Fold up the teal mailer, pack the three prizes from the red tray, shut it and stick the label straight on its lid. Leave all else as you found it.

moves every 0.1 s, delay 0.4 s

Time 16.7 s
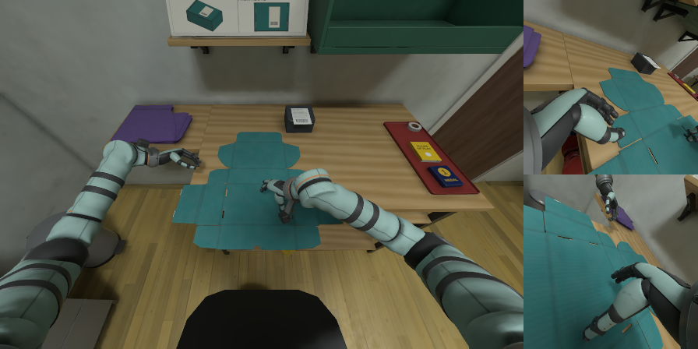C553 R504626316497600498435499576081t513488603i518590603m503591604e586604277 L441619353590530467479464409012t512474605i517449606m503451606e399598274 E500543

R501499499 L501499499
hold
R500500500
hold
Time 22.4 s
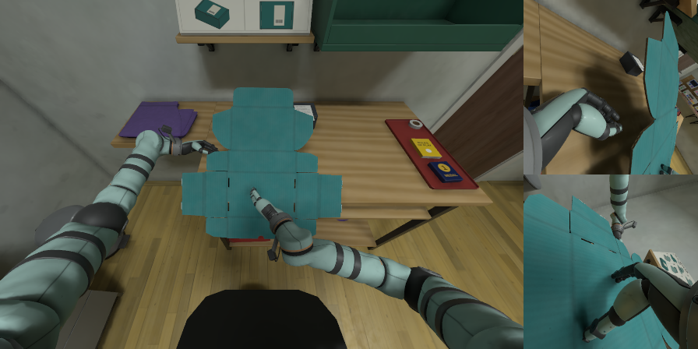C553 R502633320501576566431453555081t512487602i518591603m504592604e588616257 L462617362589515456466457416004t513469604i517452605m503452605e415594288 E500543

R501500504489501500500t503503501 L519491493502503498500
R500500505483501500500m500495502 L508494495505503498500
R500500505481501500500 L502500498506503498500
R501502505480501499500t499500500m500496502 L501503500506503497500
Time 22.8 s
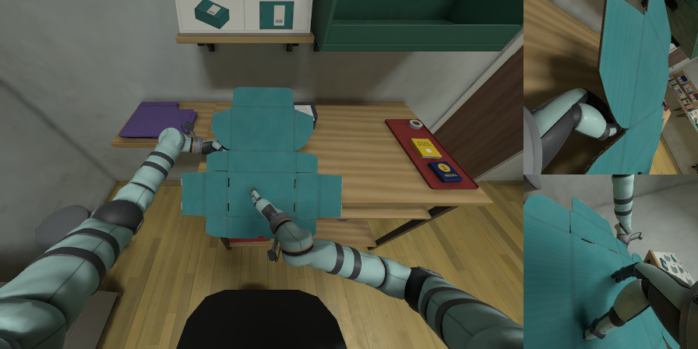C553 R502633320501577564431455556081t513489603i518591603m504592604e588616258 L479614359586510450459454421004t513469604i517452605m503452605e421595290 E500543

R502503506479501498500t498498499e493491521 L502505498506503497500t501502501
R501504506479501498500t498497499m500496502e493489522 L502506496507503497500
R501504505479501498500m499496503 L501507495507503498500t502504501
R501504504479501498500t499499500m499497503 L500507494506503498500t502505501
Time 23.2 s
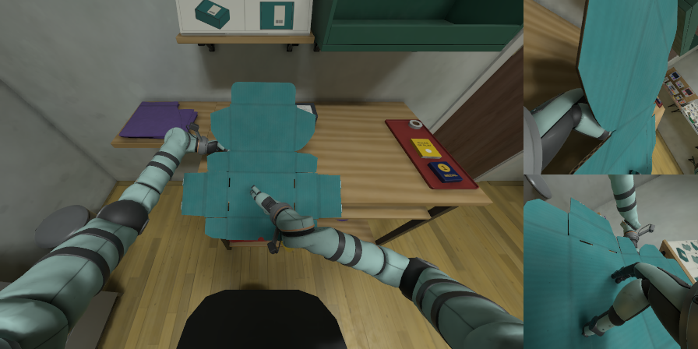C553 R502633321500590543431469566081t515491603i518591603m504591604e586614264 L481614358584510446453462420003t512467604i517452605m503452605e424595290 E500543

R501504504478501497500 L500508492506503497500t503506502
R501504503484501495500 L500507491507503497500t503508502
R501504501495501491500 L499502490507503497500t503509502
R501505499504500487500m499498502 L499498487508503498500
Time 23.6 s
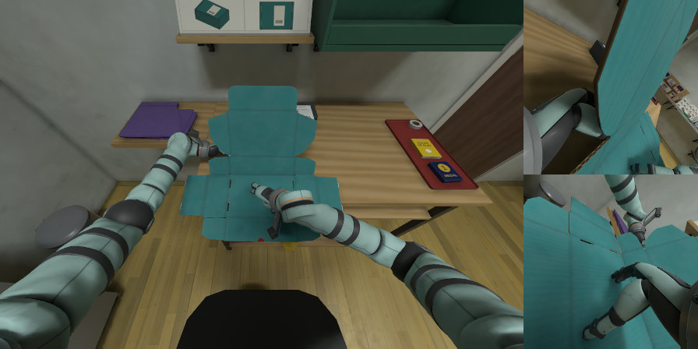C553 R501633322501599516431489571081t513488602i518591603m504590604e584610272 L481618356581512443448471419000t511465603i517452605m503452605e426596290 E500543

R501506499510500484500 L499497484512503500500t501509502
R500507499512500484500 L499497483515502501500t500509502
R500507499511500484500m498497501 L498498482516501502500t499508502
R501506499508501487500m498498501 L498498486513501502500t499508502
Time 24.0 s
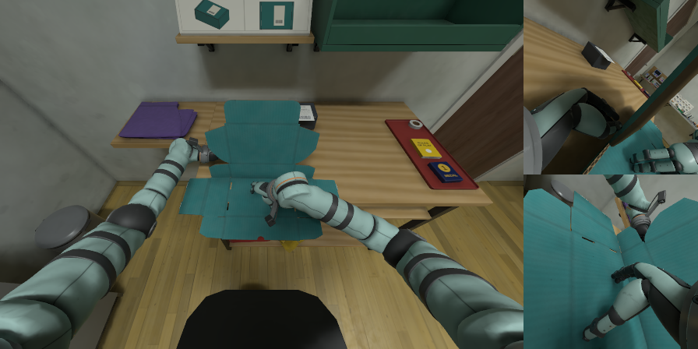C553 R501633322511599509431501572081t513488603i518591603m505591605e580607277 L481620352579515441443482419002t515467604i517452605m503452605e426600287 E500543

R502505500503501493500 L499499493t498508502
R502504501
Rm500499500 L500500499500500500500t498506501
Ri502497502
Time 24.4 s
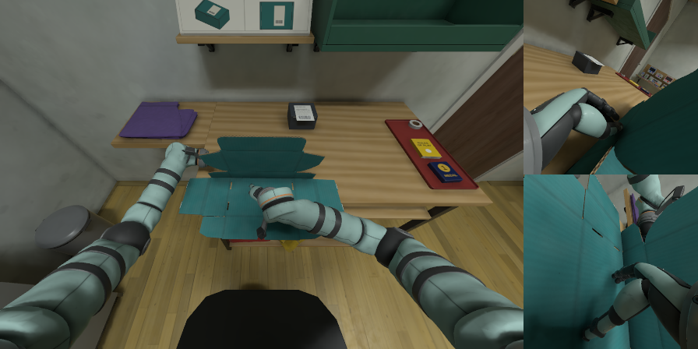C553 R501633322529592527431500572081t513488603i517592603m503590606e575609278 L481619346578530444442499419005t514470605i517452605m503452605e422606280 E500543

Ri503496502m501500499 Lt498504501
R502504501501501495500 L499501496503499502500
R501504500506501490500i503496502m501501499 L499502489510498504500t497504500
R500505499510501486500i503495502 L499503485514497506500t497503500
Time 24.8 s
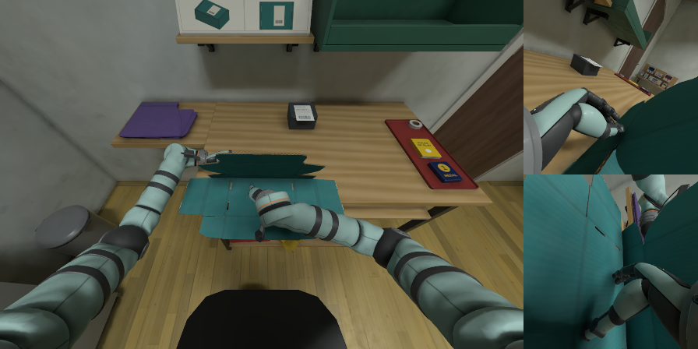C553 R501633322530591528431500572081t513488603i516593603m502590606e575609278 L481620345577530445442499419007t514471605i517452605m503452605e421607279 E500543

R500505499512500485500 L499504485514496507500
R500505500510500486500m500501500 L499505487513496507500t497504501
R501505500507501489500i503494502 L500505489511497505500t497504501
R502505501504501492500i504494502 L500504492507498503500t497505501
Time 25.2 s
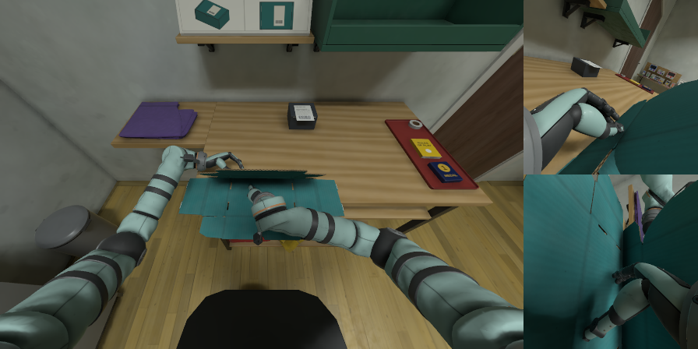C553 R501633322539585537431500572081t513488603i517593603m503590605e572609278 L481621342577541451444507417005t513470605i517452605m503452605e419610274 E500543

R502504501
R503503502495501501500i505493502e502497504 L502500504495502498500t496510502
R505502503488501508500 L502496514484505493500t496511502
R506502504481501514500i506493503 L502494522477506490500t496510502
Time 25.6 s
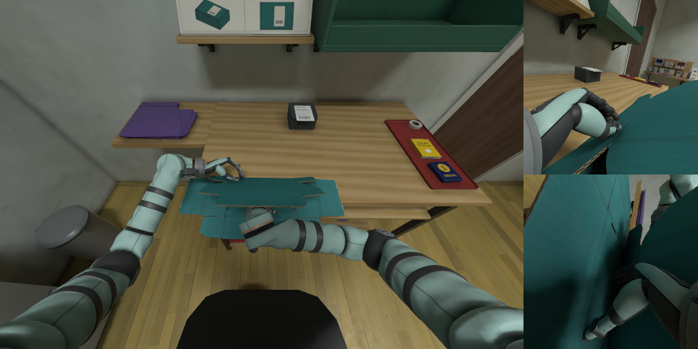C553 R501633322549572548431499572081t512488602i516592603m503591605e569610278 L481622338576554463448516416000t514465603i517452605m503452605e417615266 E500543

R506503504477501518500i506492503 L501494527473504490500t497507501
R506503504476501519500 L501498529473500494500
R505504503476502518500i506491503 L501503528475497498500t499502501
R504504502479502516500 L500505524480494502500t500500501
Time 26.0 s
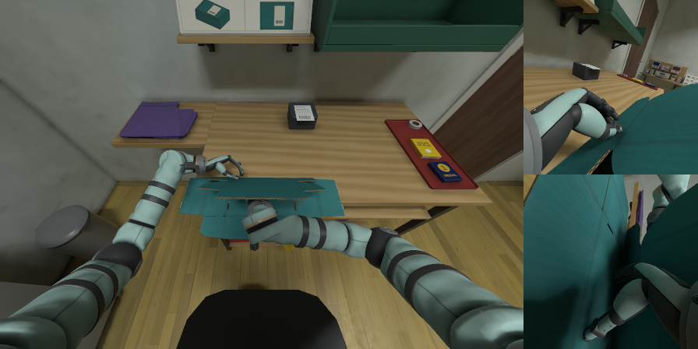C553 R501633322539584537431500572081t512488603i516592603m503591605e572609278 L481621343577538449444504418008t511472605i517452605m503452605e420609276 E500543

R503505500482501513500 L500507519485493505500t501498500
R502501503487498508500 L495508515490494506500t501497499
R503492510493492503500m502499501 L486507512495495505500t502497499
R504490517498487501500m502500501 L479506509501497505500t502497499
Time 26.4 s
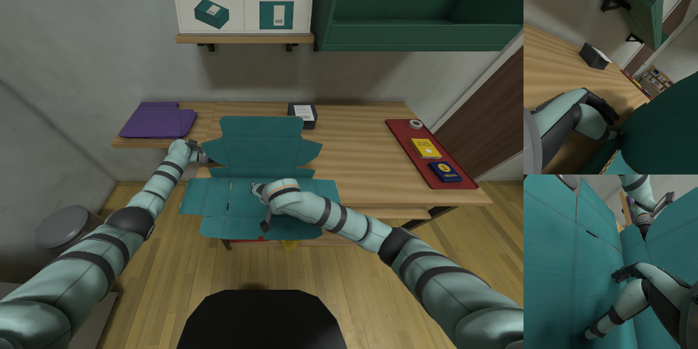C553 R502633323511599509431501572081t513488603i520590604m503591604e580607277 L481621355580513442446477419011t510475606i517452605m503452605e427597290 E500543

R505496519500485501500i497504499 L477505504508499508500t501497500
R504504514500489500500i496506498 L476505499514499512500t501498500
R502510507499494498500i496506498m499500500 L476504496518500514500
R500510502 L476504496519501515500
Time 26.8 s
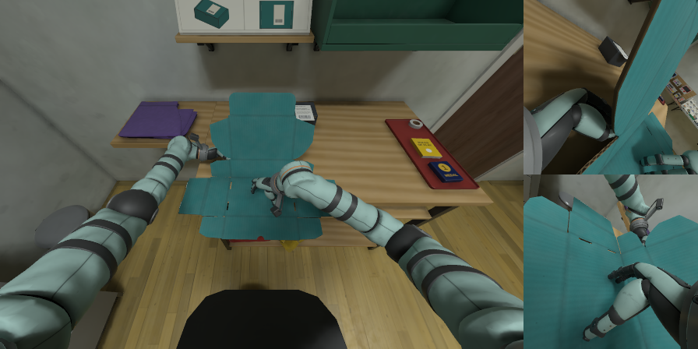C553 R503630326502600499423502564081t513488603i522584606m504591604e583603279 L476625360583514447453466418007t512472605i517452605m503452605e429590294 E500543

L477506497519501515500
R501508500 L483506499515501511500
L492503500507500505500
L498500501501500501500
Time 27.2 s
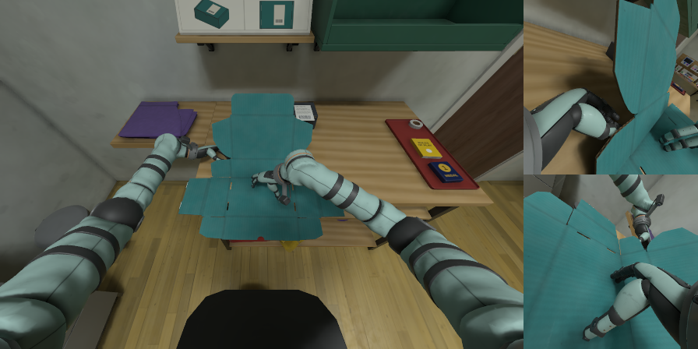C553 R504633331502600499416502555081t513488603i518590604m504591604e583602282 L465628361577543454459478411005t513470605i517452605m503452605e418595289 E500543

L500499500
Rm499502502
L499494492503498502500
L498484477508494505500
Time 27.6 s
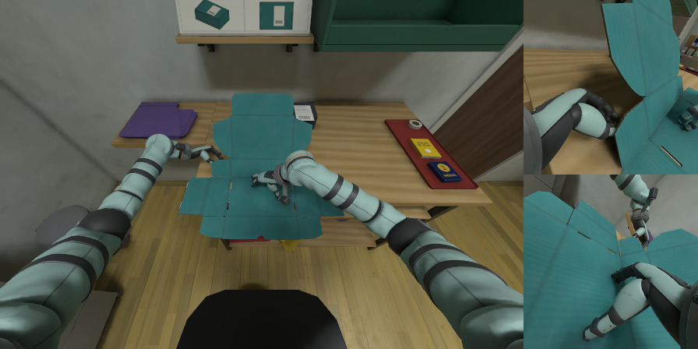C553 R503633332501600500416501555081t513488603i518591604m504590603e583602281 L460631361572557460461487409005t513470605i517452605m503452605e414597286 E500543

R501507499 L501479467512491507500
Rm498503502 L509480465516490510500
L518483469518488512500
L528487476519488511500
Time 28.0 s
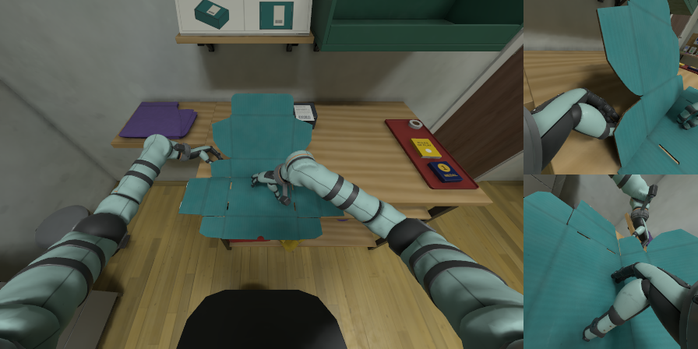C553 R503633331500600500416500555081t513488603i518591604m504590604e583602281 L460628357571562467465490407005t513470605i517452605m503452605e407601278 E500543

Rm499503502 L534492486520488510500t501501500
L538499496521488510500
Rm499504501 L537504505520488509500
L532509512518489508500
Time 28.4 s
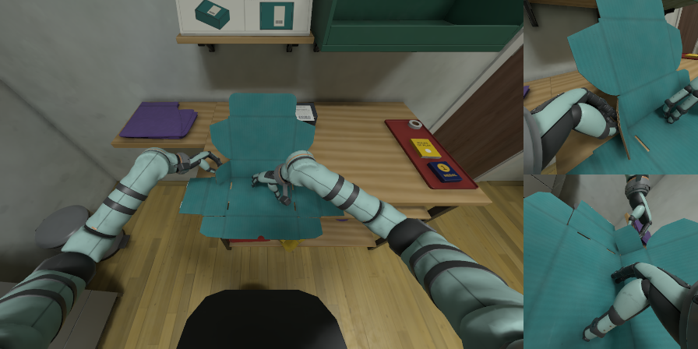C553 R504633332501600500416500555081t513488603i518591604m504590605e584602282 L467622345562579498482511402005t512469605i517452605m503452605e399608262 E500543

L519508510511493505500i501500501
L496499498498501499500
R500508500497501496500m498503500 L476491490487508494500
R499508500 L467491491483510493500
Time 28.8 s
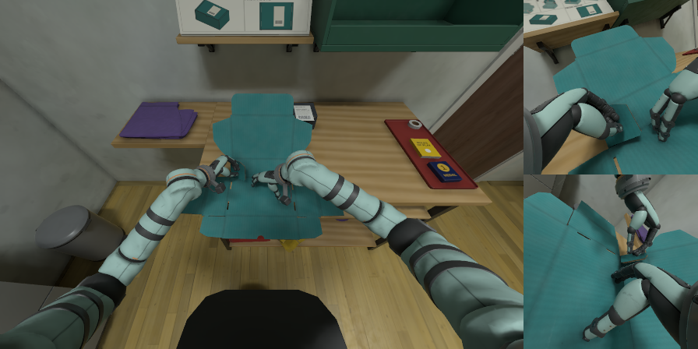C553 R503632332500600500416500555081t513488603i518591604m504591605e583602282 L481623347548582532496539408005t513470605i517452605m503452605e417620256 E500543

L465494496483510493500
L464498502485509494500
Rm498504500 L468499505489507495500
L482499503
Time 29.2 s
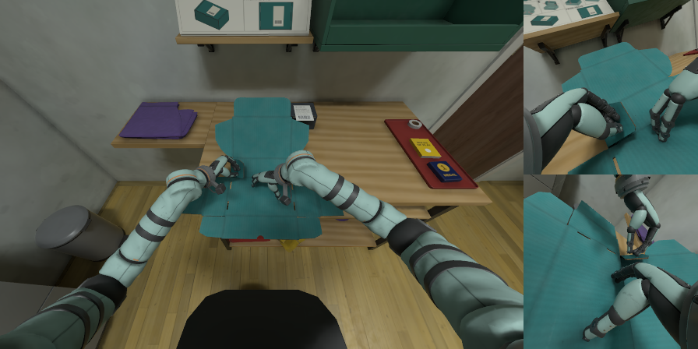C553 R504632332501600500416500555081t513488603i518591604m504591605e583602282 L474621344555582518491527404005t513470605i518453606m503452605e407615258 E500543

Rm497504500 L494499501
hold
hold
Rm497504501
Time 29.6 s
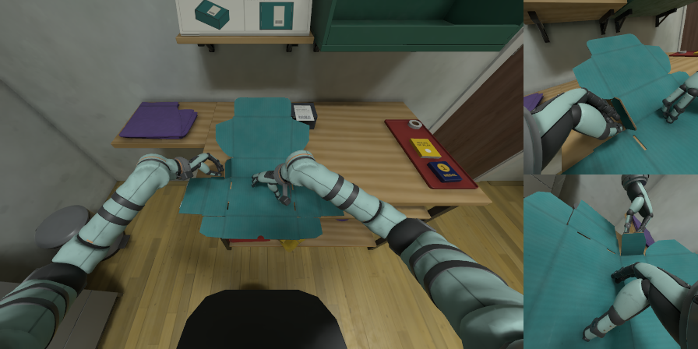C553 R504633332501600500416501555081t513488603i518591604m504591604e584602281 L463620344561579500483513402005t513470605i518452606m503452605e395605260 E500543

hold
L500500501
L500501502
Rm498505501
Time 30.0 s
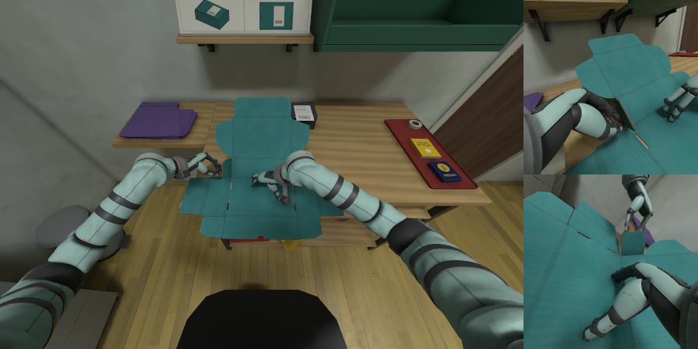C553 R504633332501600500416501555081t513488603i518591604m503591604e583602282 L462620344561579500483513402005t513470605i518452606m503452605e395605260 E500543

hold
L500499500
L499499499
L489498487499497495500e494504482
Rm497505500 L477496472497495489500e485505461
L472496462498494487500e482504450
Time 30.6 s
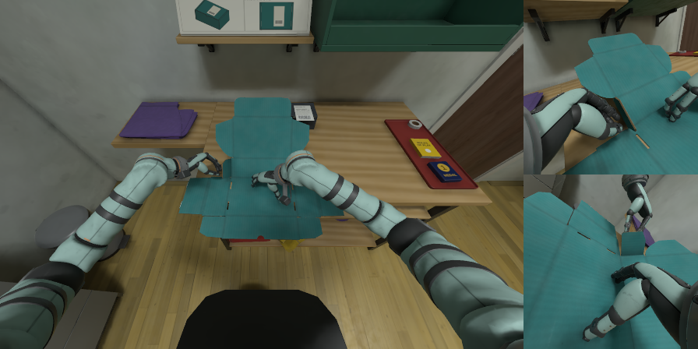C553 R503632332501600500416501555081t513488603i518591604m504591605e583602282 L462621345561579500483513402005t513470605i518452606m503452605e395605260 E500543

L474499460499494486500e485503445
Rm497506500 L480504458501496485500e493505441
L486509456503498485500e503507438
L489513454505499485500e512508437
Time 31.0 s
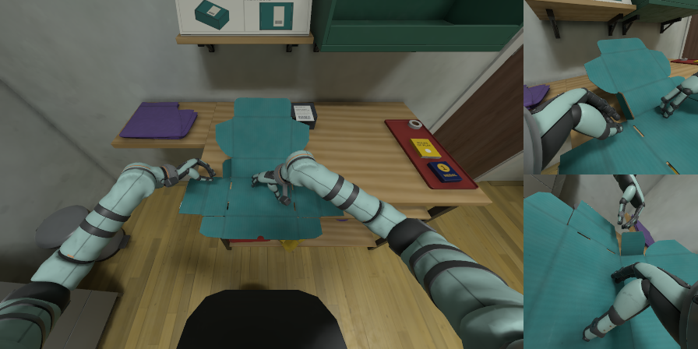C553 R504633332501600500416500555081t513488603i518591604m503591605e583602282 L455619334570571502491512401005t513470605i518452606m503452605e389607246 E500543

Rm498506499 L490514454506499485500e521508438
L492517458505498487500e529509445
L494521463504498488500e534510455
Rm498505500 L499528473503499492500e534511471
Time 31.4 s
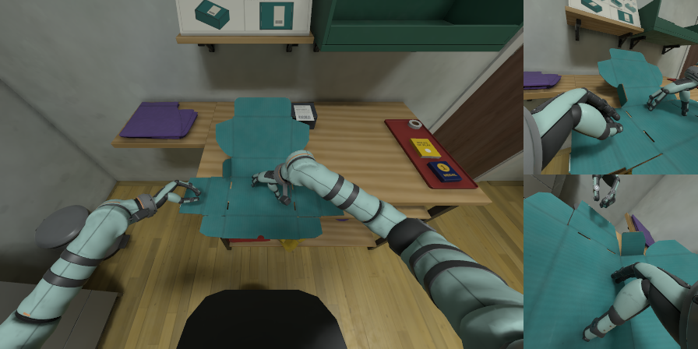C553 R504632332501600500416500555081t513488603i518591604m503591605e584602282 L448622315584553508499518402005t513470605i518452606m503452605e390610219 E500543

L504534485502500496500
L515530495
L527519501
Rm498504501 L528497502499503502500
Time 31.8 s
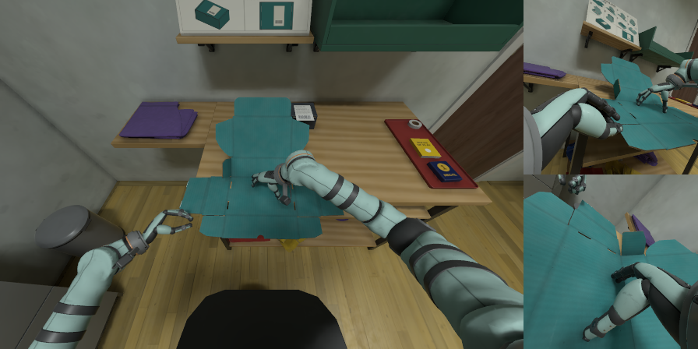C553 R504632332501600500416501555081t513488603i518591604m503592604e583602282 L446631300591538514505524403005t513470605i518452606m503452605e404614199 E500543

L523474501498506504500
L519466502497513505500i499500499
L518469503496521507500i499499499
L522476503495524508500
